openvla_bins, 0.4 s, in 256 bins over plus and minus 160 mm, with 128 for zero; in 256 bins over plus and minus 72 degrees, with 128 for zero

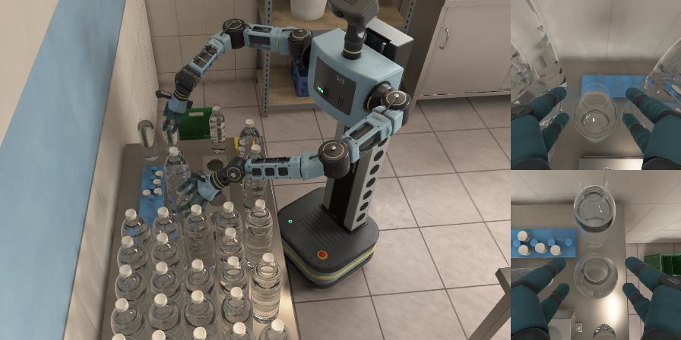R -337 -189 1813, -43 65 62, -10 -72 69, 70, tips 19 -43 131, 19 43 131, -19 43 131, -19 -43 131. L -234 104 1536, -79 48 38, -10 -72 69, 70, tips 19 43 131, 19 -43 131, -19 -43 131, -19 43 131. Base. Camera 1371, 1 -69 -72

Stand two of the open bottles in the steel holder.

128 135 135 128 128 127 160 128 128 128 128 128 128 128 128 128 128 128 128 128 136 135 128 128 128 159 128 128 128 128 128 128 128 128 128 128 128 128 128 128 128
